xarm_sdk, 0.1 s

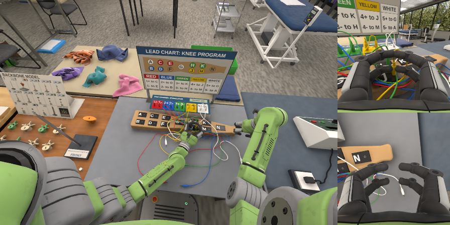R 488 -364 871, 26 -5 -97, -18 -98 0, 19, tips 18 -18 131, 18 18 131, -18 18 130, -18 -18 131. L 526 -115 850, 91 -42 1, -42 -91 0, 0, tips 18 6 132, 18 -5 132, -18 -9 130, -18 11 130. Base. Camera 100 8 1545, 57 6 -82, 11 -99 0
right.set_servo_cartesian([488.3, -363.7, 870.6, -180.0, -15.1, -10.2])
right.set_gripper_position(130)
right.move_thumb(18.4, -17.7, 130.6)
right.move_index(18.4, 17.6, 130.6)
right.move_middle(-18.4, 18.1, 130.4)
right.move_ring(-18.4, -17.7, 130.7)
left.set_servo_cartesian([525.9, -115.3, 849.6, 5.6, -89.2, 149.3])
left.set_gripper_position(0)
left.move_thumb(18.2, 6.1, 132.1)
left.move_index(18.4, -5.0, 132.3)
left.move_middle(-18.4, -8.8, 130.3)
left.move_ring(-18.4, 10.7, 130.2)
base.move(0.0, 0.0, 0.0)

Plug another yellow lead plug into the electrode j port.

right.set_servo_cartesian([489.6, -364.0, 870.1, -180.0, -14.9, -10.2])
right.set_gripper_position(128)
right.move_thumb(18.4, -18.1, 130.6)
right.move_index(18.4, 18.0, 130.5)
right.move_middle(-18.4, 18.4, 130.8)
right.move_ring(-18.4, -18.2, 130.2)
left.set_servo_cartesian([525.9, -115.4, 846.4, -130.5, -89.7, -74.7])
left.set_gripper_position(4)
left.move_thumb(18.2, -14.2, 114.7)
left.move_index(18.4, 25.0, 104.4)
left.move_middle(-18.4, 18.3, 107.5)
left.move_ring(-18.4, -17.1, 108.3)
